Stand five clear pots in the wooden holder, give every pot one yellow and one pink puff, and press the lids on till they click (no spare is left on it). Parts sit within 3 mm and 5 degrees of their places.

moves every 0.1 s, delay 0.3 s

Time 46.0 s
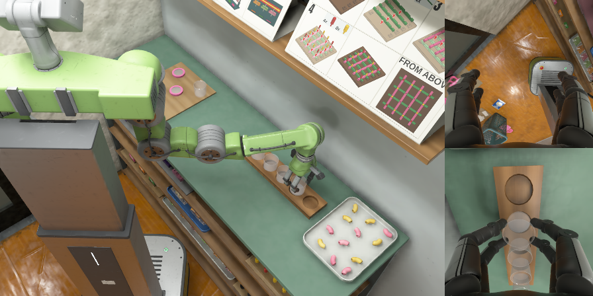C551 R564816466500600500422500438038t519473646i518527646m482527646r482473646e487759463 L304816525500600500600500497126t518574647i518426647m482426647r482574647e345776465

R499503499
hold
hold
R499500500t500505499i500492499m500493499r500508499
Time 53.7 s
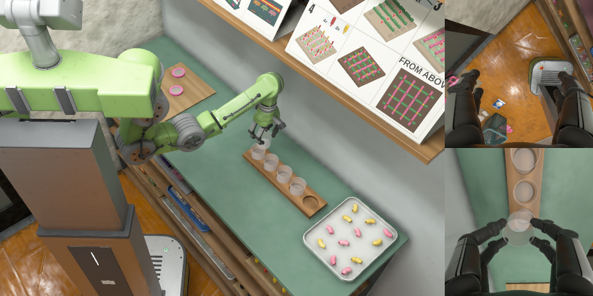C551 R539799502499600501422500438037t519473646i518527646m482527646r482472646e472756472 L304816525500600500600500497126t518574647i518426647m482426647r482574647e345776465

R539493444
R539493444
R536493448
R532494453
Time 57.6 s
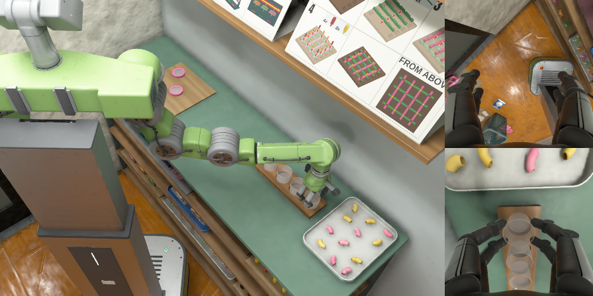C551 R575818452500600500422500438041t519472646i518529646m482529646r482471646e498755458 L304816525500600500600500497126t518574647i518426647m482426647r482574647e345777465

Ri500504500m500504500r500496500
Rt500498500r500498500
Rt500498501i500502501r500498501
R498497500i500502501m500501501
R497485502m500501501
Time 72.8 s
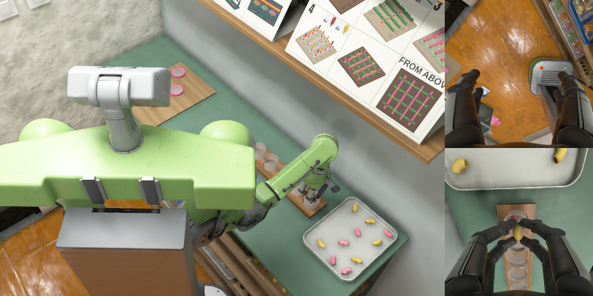C551 R573813451500600500422500437005t519489646i518510646m482509646r482488646e512766408 L359816462500600500600500497126t518574647i518426647m482426647r482574647e401777402

Rt500498500i500502500r500498500
Rt500497500i500503500m500503500r500497500
Rt500493500i500508500m500509500r500493500
Rt499494500i500507500r500495500
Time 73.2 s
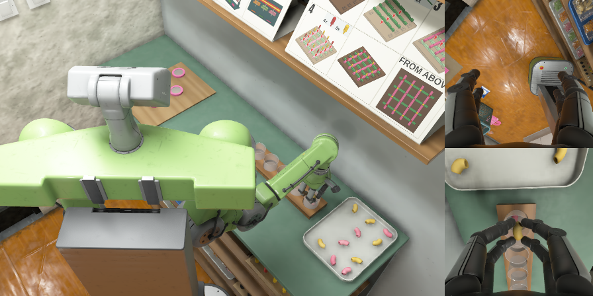C551 R574813451500600500422499437009t519487646i518512646m482511647r482486647e512766408 L360816462500600500600500497126t518574647i518426647m482426647r482574647e401777402

hold
hold
R502496496501498500500
R506491489501494500500
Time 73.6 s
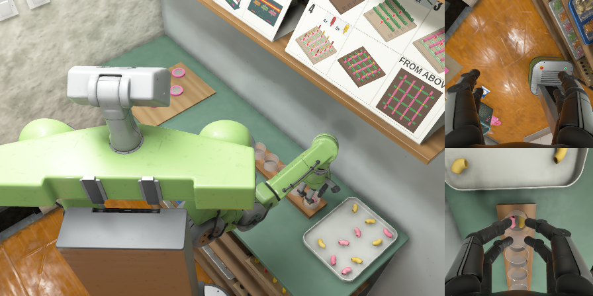C551 R574813451500600500422499437022t519481646i518519646m482519647r482481647e512766408 L359816462500600500600500497126t518574647i518426647m482426647r482574647e401777402

R514492477500487500500
R523498462500479500500
R530505452500473500500t500501500i500499500m500499500
R533509447499470499500
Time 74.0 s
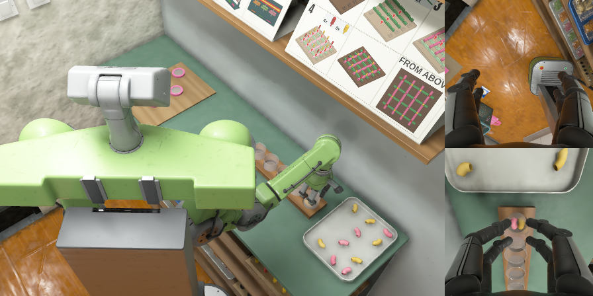C551 R577810447500600500428500430023t518480646i518520646m482520647r482481647e513764407 L359816462500600500600500497126t518574647i518426647m482426647r482574647e401777402

R533511448499471499500
R530512452500473499500
R524511461500478499500
R517510472499484499500
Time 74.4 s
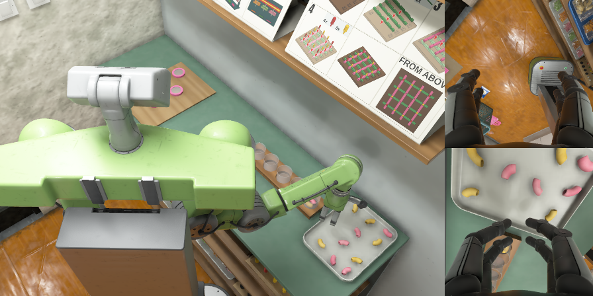C551 R590814426499600500462500407022t518481646i518519646m482519647r482481647e517762405 L359816462500600500600500497126t518574647i518426647m482426647r482574647e401777402

R509508484499491499500
R503504494
hold
R500499500
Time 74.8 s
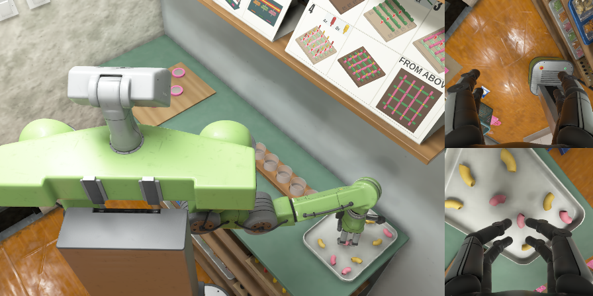C551 R597818414499600500486500401022t518481646i518519646m482519647r482481647e522762403 L360816462500600500600500497126t518574647i518426647m482426647r482574647e401777402

hold
R500504499
R499513499
R499518499
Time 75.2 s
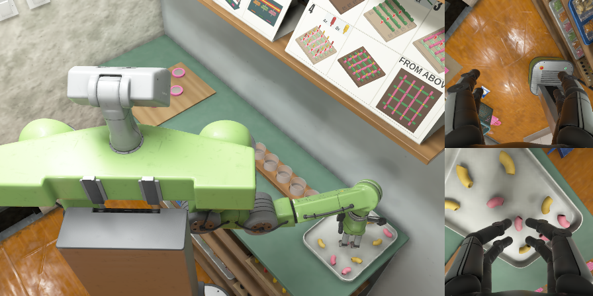C551 R598819413500600500486500401022t518481646i518519646m482519647r482481647e522762403 L360816462500600500600500497126t518574647i518426647m482426647r482574647e401777402

R500518499
R499513500t500504500i500496500m500495500r500505500
R499508500
Rt500504500i500495500m500495500r500505500
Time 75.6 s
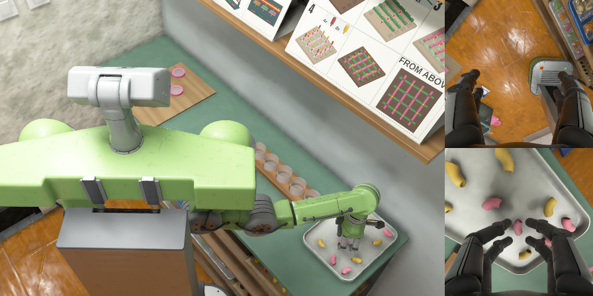C551 R598825413500600500486500401022t518481646i518519646m482519647r482481647e522765403 L360816462500600500600500497126t518574647i518426647m482426647r482574647e401777402

R499501499t500504500i500495500m500495500r500505500
Rt500504500i500495500m500495500r500505500
Rt500504500i500495500m500495500r500505500
Rt501500500i500499500m500499500r500501500
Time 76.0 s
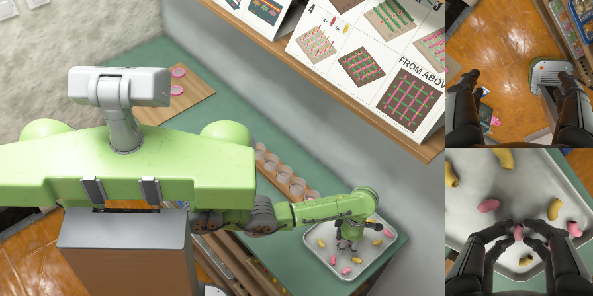C551 R598827413500600500486500401012t518486646i518514646m482514647r482486647e521765403 L360816462500600500600500497126t518574647i518426647m482426647r482574647e401777402

Rt500503498i500495497m500494497r500506497
Rt500506497i500490495m500489495r500511495
Rt500509496i500487494m500486493r500514493
Ri500489496m500488495r500512495
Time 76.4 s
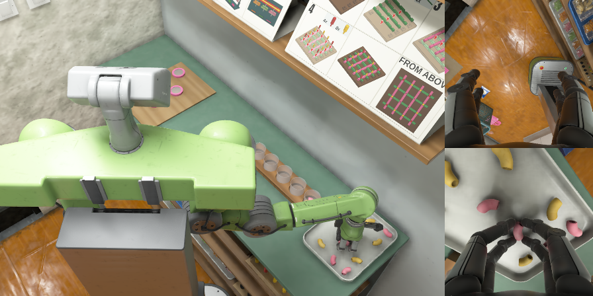C551 R598827413500600500486500401008t519488646i518512647m482512647r482488647e521765403 L360816462500600500600500497126t518574647i518426647m482426647r482574647e401777402

hold
hold
R498487504500502500500
R494475511500504500500t499507497
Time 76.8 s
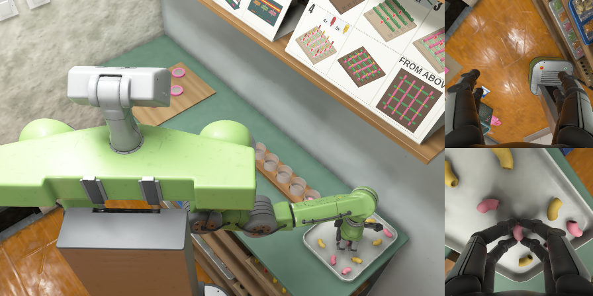C551 R598828413500600500486500401004t519490646i518510646m482509646r482490646e521766403 L360816462500600500600500497126t518574647i518426647m482426647r482574647e401777402

R488469526500510500500
R481471541500515500500
R476476551500519500500
R472482556500521501500
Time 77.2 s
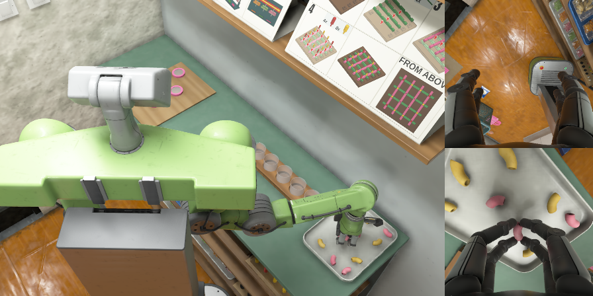C551 R595819419500600500479500402004t519490646i518510646m482510646r482490646e520763404 L360816462500600500600500497126t518574647i518426647m482426647r482574647e401777402

R470485557501522501500
R468486555501523501500
R465487552501522501500
R463489548501521501500
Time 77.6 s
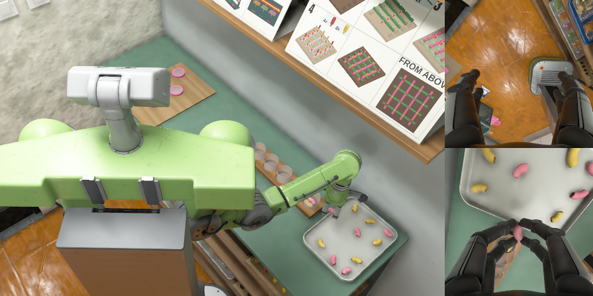C551 R584811441501600499452500412004t519490646i518510646m482510646r482490646e516762408 L359816462500600500600500497126t518574647i518426647m482426647r482574647e401777402

R466497539501518501500
R472506530501514501500
R482514518501509501500
R491517509501505500500
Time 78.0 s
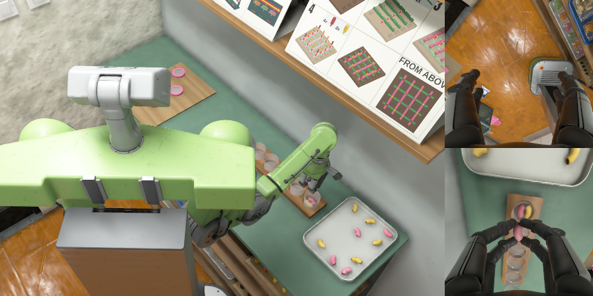C551 R570807461501600500428500431004t519490646i518510646m482510646r482490646e514763412 L359816462500600500600500497126t518574647i518426647m482426647r482574647e401777402

R497512502
R500504500
R500500499
hold
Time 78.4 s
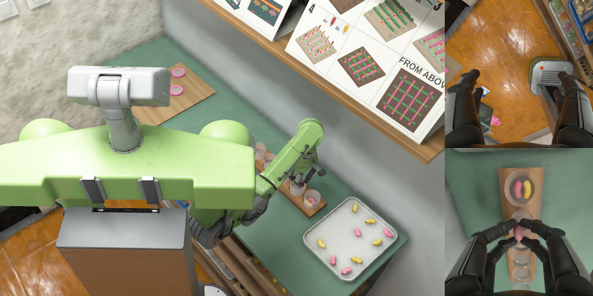C551 R565813467500600500422500437004t519490646i518510646m482510646r482490646e512768413 L359816462500600500600500497126t518574647i518426647m482426647r482574647e401777402

Rt500505498i500492497m500492497r500509497
Rt500502499i500497499m500497499r500503499
Rt500499500i500501500m500501500r500499500
Rt500499500i500501500m500501500r500499500
Rt500498500i500502500m500502500r500498500
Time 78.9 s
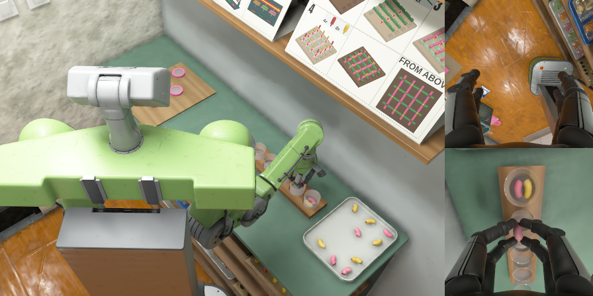C551 R565813467500600500422500437005t519489646i518510646m482510646r482489646e512768413 L359816462500600500600500497126t518574647i518426647m482426647r482574647e401777402

Rt500498500i500502500m500502500r500498500
Rt500494500i500507500m500507500r500494500
Rt500493500i500508500m500507500r500493500
Rt500495500i500506500m500506500
hold
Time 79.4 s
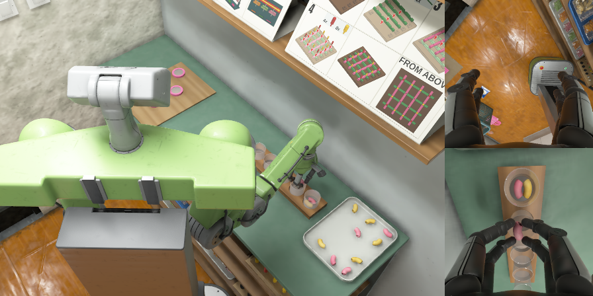C551 R565813467500600500422500437012t519485646i518513646m482514646r482486646e513768413 L359816462500600500600500497126t518574647i518426647m482426647r482574647e401777402

R500498498
R502494491
R505491480500501500500
R509493464500503500500e492492485 Le500501500
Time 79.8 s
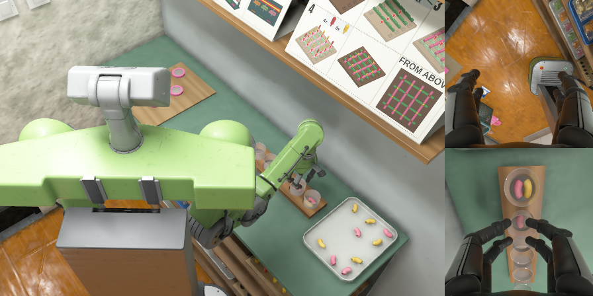C551 R565813467500600500422500437023t519480646i518519646m482519646r482480646e512768413 L359816462500600500600500497126t518574647i518426647m482426647r482574647e401777402

R513497451500504500500t500501500r500501500
R515501443499505500500t500502500i500496499m500495499r500505499
R516503440499505500500t500500501i500500501m500499500r500501500
R516506439499504500500t500501500i500496499m500496499r500504499
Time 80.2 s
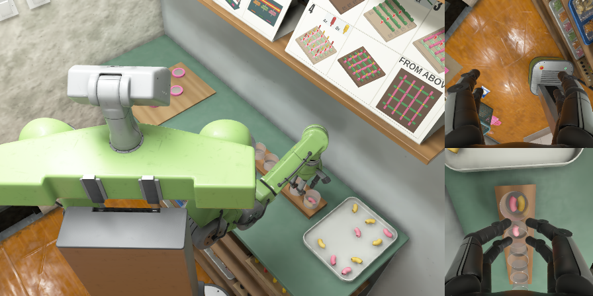C551 R569810453500600501420501440023t519481646i518519646m482519646r482480646e509765407 L359816462500600500600500497126t518574647i518426647m482426647r482574647e401777402

R516508440499504500500t500499501i500501501m500502501r500498501
R515510446499504500500i500501500
R512512454499504500500
R508514467m500501500r500499500
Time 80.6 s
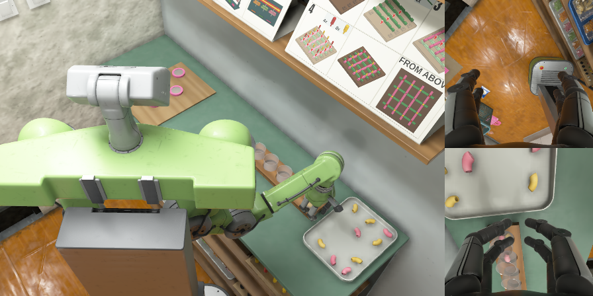C551 R575812428500600501416501445020t519481646i518517646m482517646r482483646e505765401 L359816462500600500600500497126t518574647i518426647m482426647r482574647e401777402

R505513479499502500500
R503508490
hold
R500500500
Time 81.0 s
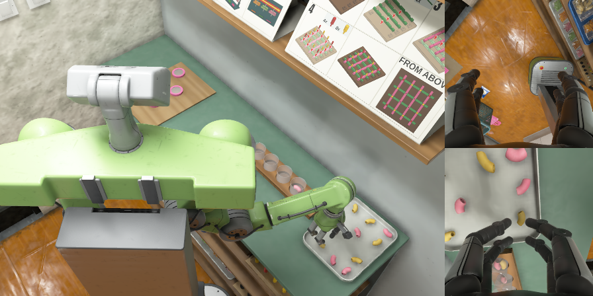C551 R579818414500600501414500449022t519481647i518519646m482519647r482481647e505767400 L359816462500600500600500497126t518574647i518426647m482426647r482574647e401777402

hold
hold
hold
R500509500500497500500t500499500i500502500m500502500r500498500
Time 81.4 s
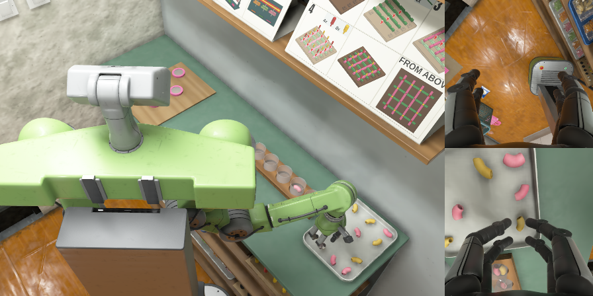C551 R579819413500600500414500449022t519481647i518519646m482519647r482481647e505767400 L359816462500600500600500497126t518574647i518426647m482426647r482574647e401777402

R500517501500495500500
R499519501500495500500
R499516500500497500500t500504500i500497500m500497500r500503500
R500511500500498499500t500506500i500495500m500495500r500505500
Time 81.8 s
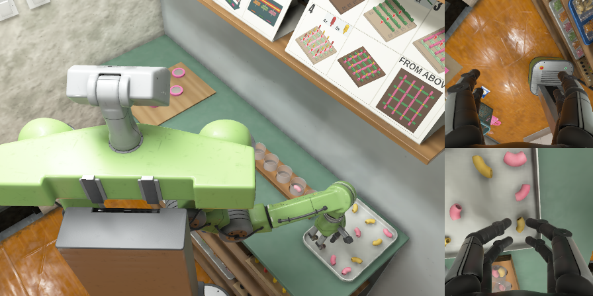C551 R580822413500600500416500446024t519480647i518520646m482520647r482480647e505769400 L359816462500600500600500497126t518574647i518426647m482426647r482574647e401777402

R500505500t500506500r500505500
Rt500506500i500495500m500495500r500505500
R500500499t500506500i500495500m500495500r500505500
R500500499t500506500i500495500m500495500r500505500
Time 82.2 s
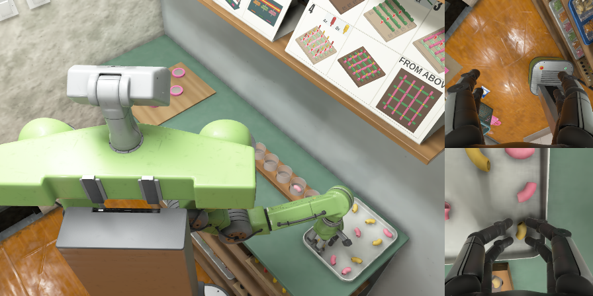C551 R580827414500600500418500443016t519485647i518517646m482517647r482483647e504771400 L360816462500600500600500497126t518574647i518426647m482426647r482574647e401777402

Rt500506500i500495500m500495500r500505500
Rt500502499i500499499m500498499r500502499
Rt500504497i500494497m500493497r500507497
Rt500507496i500489495m500488495r500511495
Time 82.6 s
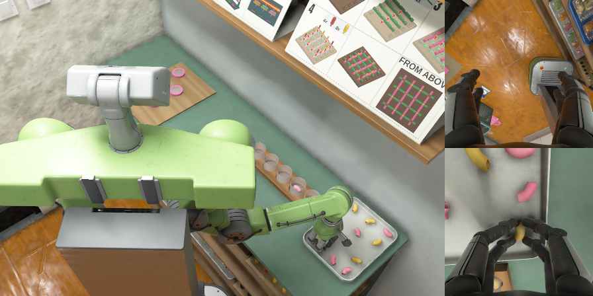C551 R580827413500600500418500443006t519491647i518513647m482513647r482487647e504771400 L359816462500600500600500497126t518574647i518426647m482426647r482574647e401777402

Rt500509495i500486494m500486494r500514494
R500500500t499508496
Ri500489495
Rr500514494
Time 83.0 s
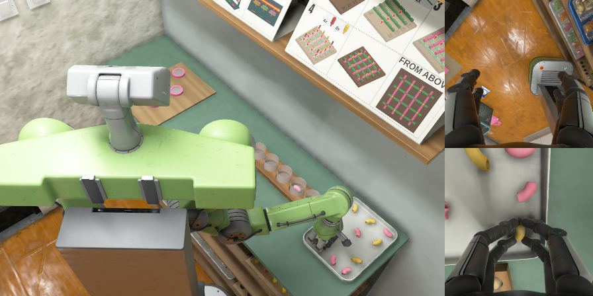C551 R579827413500600500418500443002t519493646i518511646m482511646r482488646e504771400 L359816462500600500600500497126t518574647i518426647m482426647r482574647e401777402

hold
R500497500i500490496
R500485502
R500472506
R502464518
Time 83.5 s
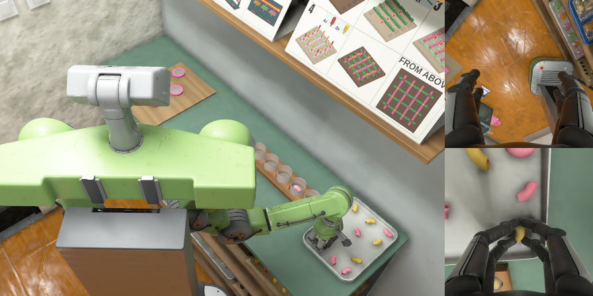C551 R580827414500600500418500443001t519493645i518510645m482511646r482489646e504771400 L359816462500600500600500497126t518574647i518426647m482426647r482574647e401777402

R503464532500499501500
R505474548500498501500
R506486558500497501500
R506493555
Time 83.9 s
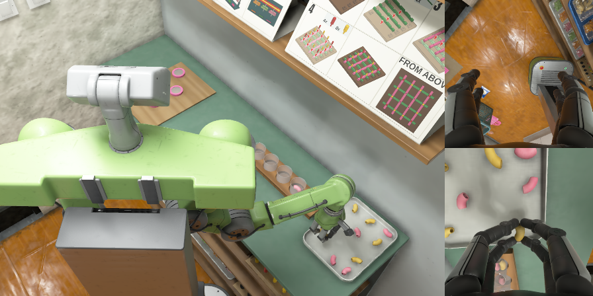C551 R580814421501600500418500443001t519493645i518510645m482511646r482489646e507766402 L359816462500600500600500497126t518574647i518426647m482426647r482574647e401777402

R501496547501498500500t499506498m500487494
R486497544
R471497543501498500500
R461498540501498500500
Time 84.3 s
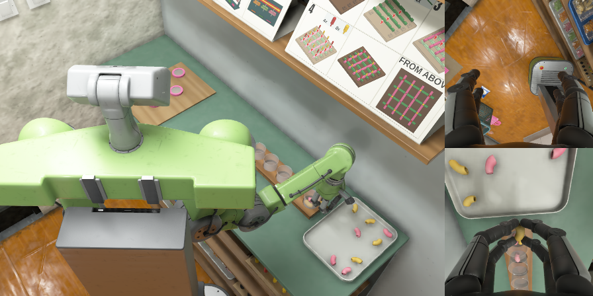C551 R582810444500600499420499440001t519493645i518510645m482511646r482489646e516764409 L360816462500600500600500497126t518574647i518426647m482426647r482574647e401777402

R459501534501498500500
R469508523
R482513513501499500500
R493510505
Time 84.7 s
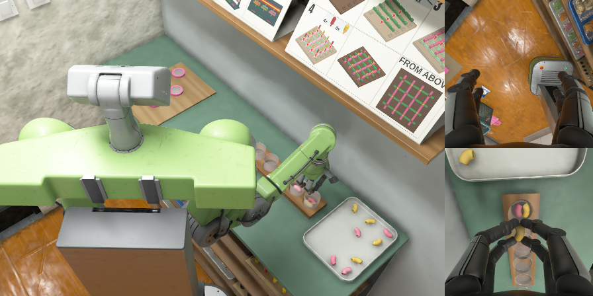C551 R568809461500600499421500438001t519493646i518510645m482511646r482489646e513765411 L359816462500600500600500497126t518574647i518426647m482426647r482574647e401777402

R498504501
R500500499501500501500
hold
Rt500504498i500492497m500490496r500511495
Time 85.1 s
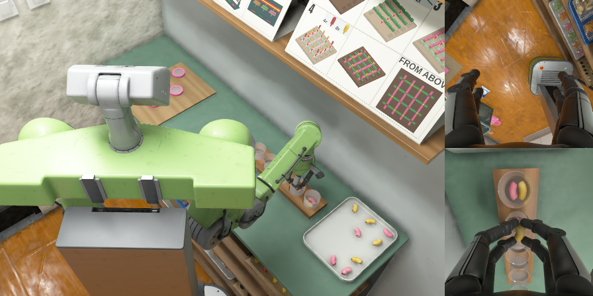C551 R563813465500600500422500437001t519493646i518510645m482511646r482489646e511768411 L360816462500600500600500497126t518574647i518426647m482426647r482574647e401777402

Rt500501499i500497499m500497498r500504498
Rt500499500i500501500m500501500r500499500
Rt500499500i500501500m500501500r500499500
Rt500498500i500502500m500502500r500498500
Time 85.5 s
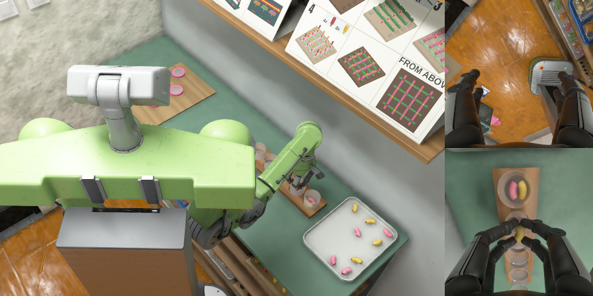C551 R563813465500600500422500437002t519493646i518510646m482511646r482488646e511768411 L359816462500600500600500497126t518574647i518426647m482426647r482574647e401777402

Rt500497500i500502500m500502500r500498500
Rt499492500i500506500m500506500r500495500
Rt499490500i500509500m500508500r500493500
Ri500507500m500505500r500495500
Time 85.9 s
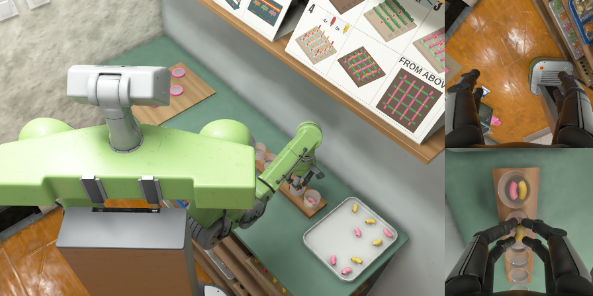C551 R563813465500600500422500437006t519491646i518513646m482513646r482486647e511768411 L359816462500600500600500497126t518574647i518426647m482426647r482574647e401777402

Ri500503501
R501498499500501500500t500496501i500502501m500502501r500498500
R508492496500506500500i500502500m500503500r500498500
R517486492500514500500i500502500r500498500
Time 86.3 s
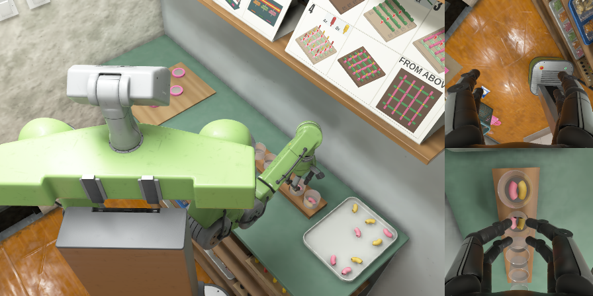C551 R563813465500600500422500437023t518481646i518520646m482520646r482480647e511768411 L359816462500600500600500497126t518574647i518426647m482426647r482574647e401777402

R531490487500525500500t500499500
R544497483500534500500
R550503481500539500500
R552507480500540499500
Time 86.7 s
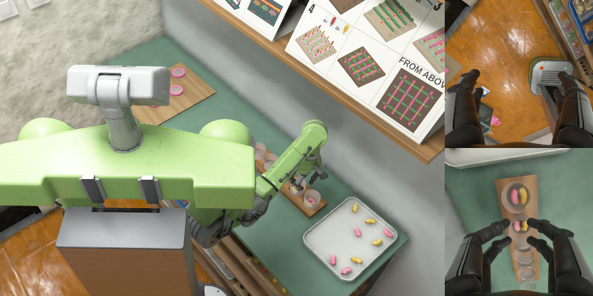C551 R571809462500600500411500455028t518478647i518522646m482522646r482478647e515766413 L359816462500600500600500497126t518574647i518426647m482426647r482574647e401777402

R552509479499541499500
R551510480500541499500
R548511481500538499500
R543511483500534499500
